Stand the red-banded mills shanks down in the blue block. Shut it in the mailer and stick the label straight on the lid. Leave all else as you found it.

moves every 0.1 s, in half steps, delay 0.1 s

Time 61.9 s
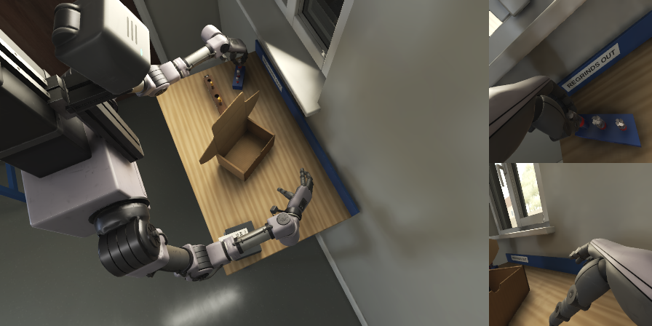C569 R534776335478560577579465550096t515488623i526605624m505606625r484606622l460602603e451743258 L481784486501600501409501459011t515467624i522440625m505441625r488457556l472460551e405725418

hold
hold
hold
L498506500502500500500
L498514498504500498500
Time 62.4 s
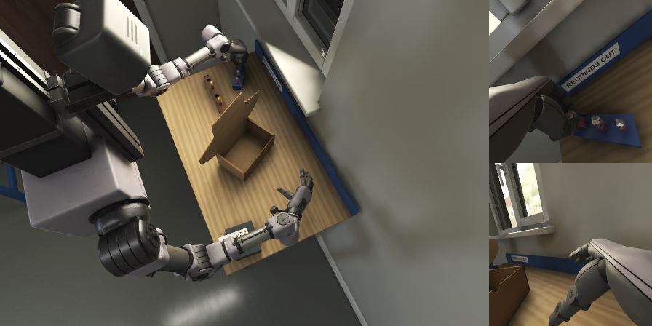C569 R534776335478560577579465550096t515488623i526605624m505606625r484606622l460602603e451743258 L481785487501600502409501459011t515467624i522440625m505441625r488457556l472460551e405725417

L498520498504500498500
L498518498
L500510500502500500500
L500502500
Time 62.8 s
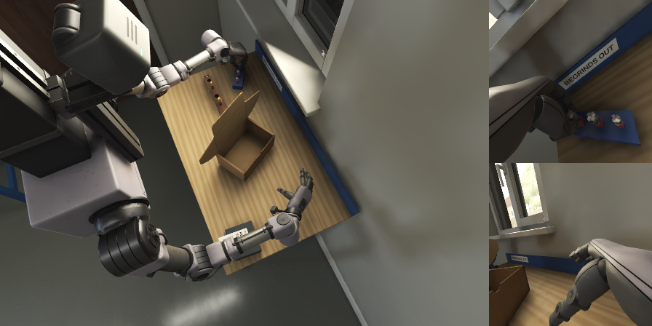C569 R534776335478560577579465550096t515488623i526605624m505606625r484606622l460602603e451743258 L481788486502600504409503459011t515467624i522440625m505441625r488457556l472460551e405726416

hold
hold
Lt501483494i499510497m500508496
Lt501488497i500502500m500506497r500501500
Lt500506502i502484503m500492501r501506512l501503504
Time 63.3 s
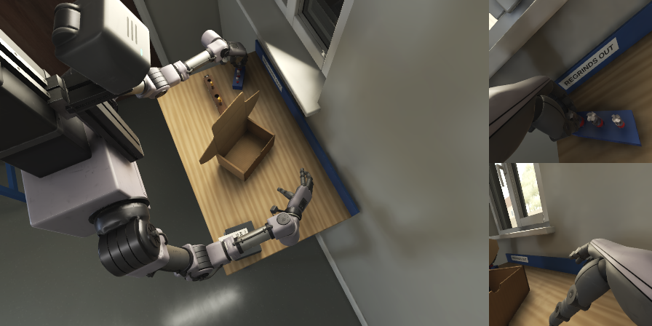C569 R534776335478560577579465550096t515488623i526605624m505606625r484606622l460602603e451743258 L481788486502600504409503459012t515467624i522440625m505441625r488457556l472460551e405726416

Lt500526503i503472503m500476503r501498543l502507525
Lt499536501i503467500m500462501r498466562l499488550
Lt500537497i503473497m500463499r495437549l490449550
Li502482496l487437526
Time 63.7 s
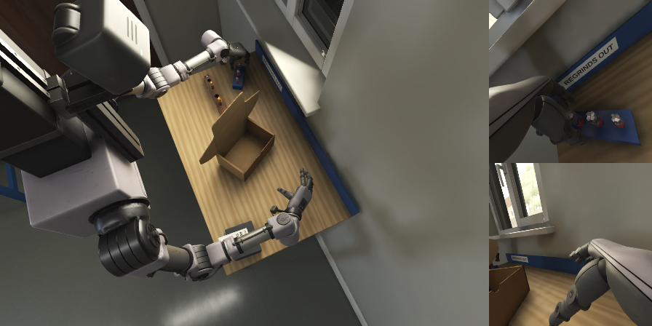C569 R534776335478560577579465550096t515488623i526605624m505606625r484606622l460602603e451743258 L481788486502600504409503459072t515496626i525408628m505409628r488442614l473460593e405726416

Lm500490498l491456502
Lr499487498l496482495
Lr499491498l498491496
hold
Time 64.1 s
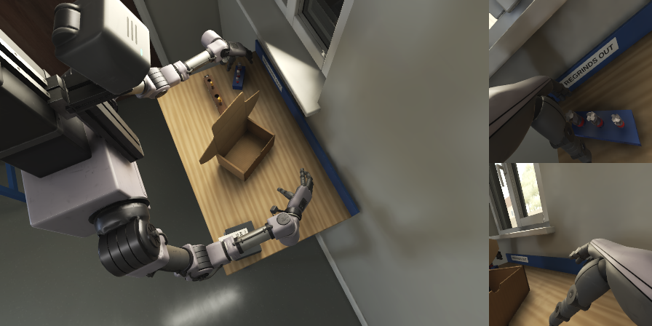C569 R534776335478560577579465550096t515488623i526605624m505606625r484606622l460602603e451743258 L481788486502600504409503459096t515512623i526395624m505394625r484396622l461401605e405726416

hold
Lr500499500
hold
Lt500497501i500501501r500501500l500501500
L500502498500504500500t500492501i499508501m500504500r500505500l501503502
L500504496500508500500t500489501i499511501m500508500r501508500l501505503
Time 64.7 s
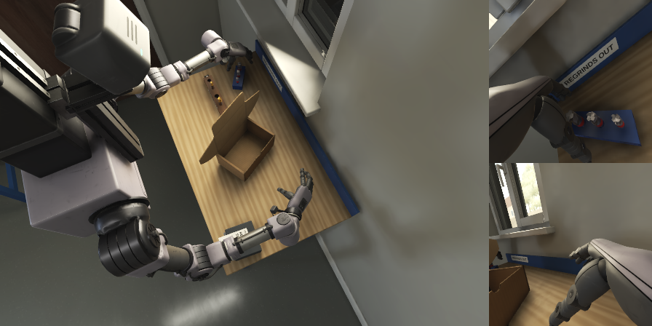C569 R534776335478560577579465550096t515488623i526605624m505606625r484606622l460602603e451743258 L481788486502600504408503460096t515508624i526398625m505395625r484396621l461402605e405726416

L500506492498518500500t500489500i499512500m500510500r501510500l501506503
L499510486498528502500i500505500m500510500r501510500l502508503
L499514482498538502500t500495500i500504500m500510500r501506500l501504502
L499516478496544502500t500496500i500504500m500505500r501506500l501502501
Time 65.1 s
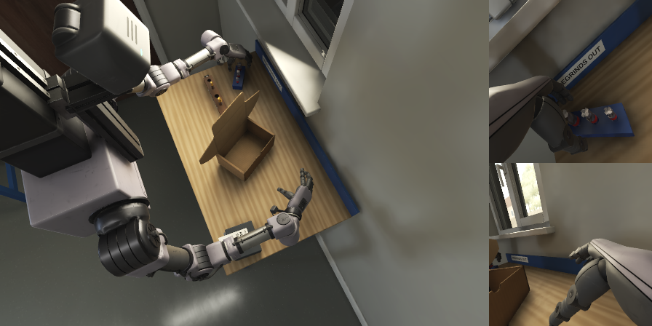C569 R534776335478560577579465550096t515488623i526605624m505606625r484606622l460602603e451743258 L481791483501600503402502479074t515497624i525409626m505408625r485408621l463410609e406724418

L497516480496544502500t500496500i500501500m500499500l500502501
L497514482498542502500t500491500i500502500m500501500
L499510484498532500500t499500500i500501500m500503500
L499506490498520500500t500502500m500503500
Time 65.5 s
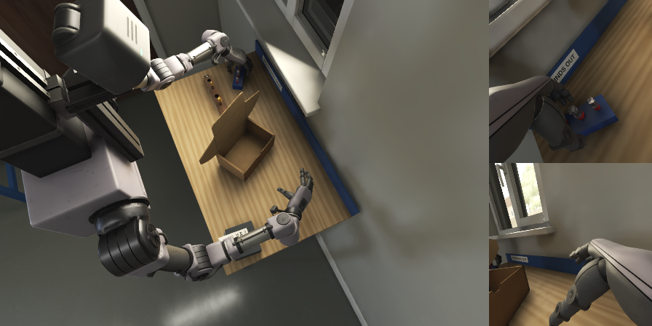C569 R534776335479560577579465550096t515488623i526605624m505606625r484606622l460602603e451743258 L481794479501600501400501508065t515491624i524412625m505410625r485411621l463412609e412719422

L500504494498510500500t500504500
L500500498500504500500
hold
hold
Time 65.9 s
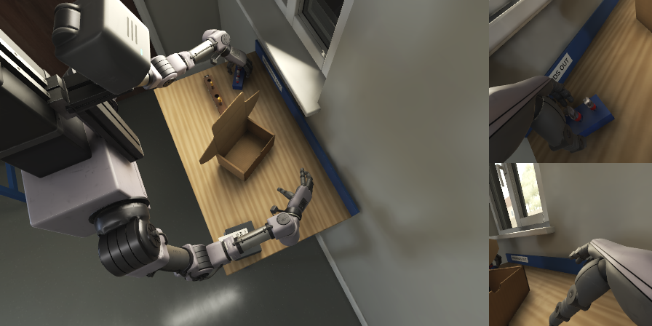C569 R534776335478560577579465550096t515488623i526605624m505606625r484606622l460602603e451743258 L480794478501600500401501514068t515494624i524412625m505411625r485411621l463412609e413718422

hold
R500506500 L500506500e504504500
R500520500e502518500 L500520500e504516500
R500532500e500534500 L500532500e502532500
R500536500e500540500 L500536500e500540500
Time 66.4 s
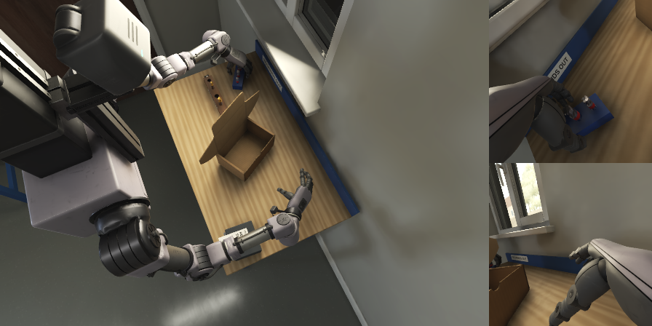C569 R534779335478560577579465550096t515488623i526605624m505606625r484606622l460602603e451747258 L480797478501600500401501513068t515494624i524412625m505411625r485411621l463412609e414722422

R500526500e500530500 L500526500e500530500
R500512500e500514500 L500512500e500512500
Re500502500 Le502502500
hold
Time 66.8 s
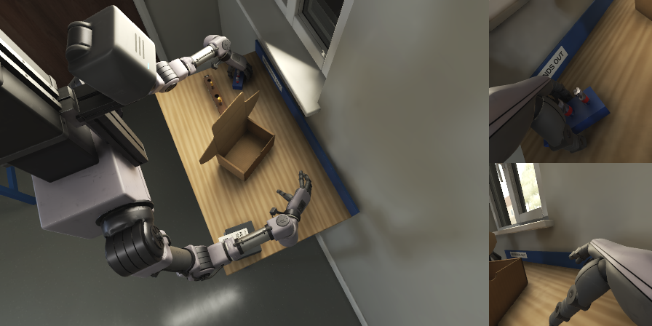C569 R534783335478560577579465550096t515488623i526605624m505606625r484606622l460602603e451750258 L480802478501600500401501513068t515494624i524412625m505411625r485411621l463412609e413725422

hold
hold
L500500500500500502500t500498500i500502500m500502500r500502500l500502500
Lt500495500i500505500m500505500r500505500l501505500
Lt500495500m500505500r500505500
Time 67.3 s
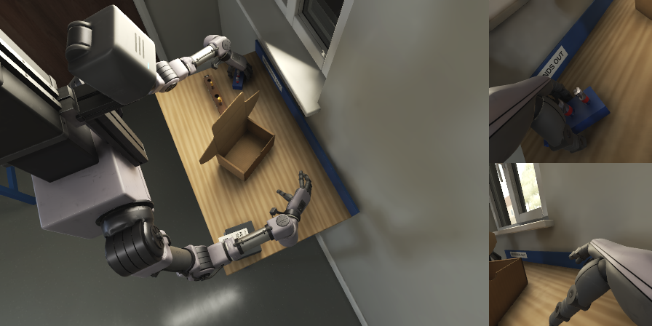C569 R534783335478560577579465550096t515488623i526605624m505606625r484606622l460602603e451750258 L480802478500600500401500513066t515493624i524413625m505413625r486413621l464414610e414725422

L500500500498500500500t500495500i500505500m500505500r500505500l501504500
Lt500495500i500505500m500505500r500505500l501504500
Lt500496500i500505500m500505500r500505500l501504500
Lt500496500i500505500m500505500r500505500l501504500
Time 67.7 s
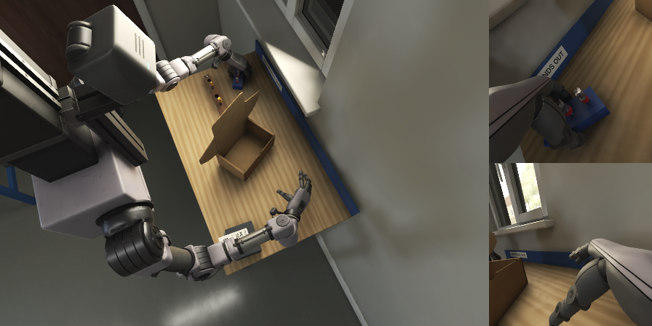C569 R534783335478560577579465550096t515488623i526605624m505606625r484606622l460602603e451750258 L481802478500600499401500513052t515487624i524420625m505419625r486419621l465420610e414725422

Lt500496500i500505500m500505500r500505500l501504500
Lt500496500i500505500m500505500r500505500l501504500
Lt500501500i500502500m500505500r500505500l501504500
Lt501484498i499508499m500503499r500501500l501504500
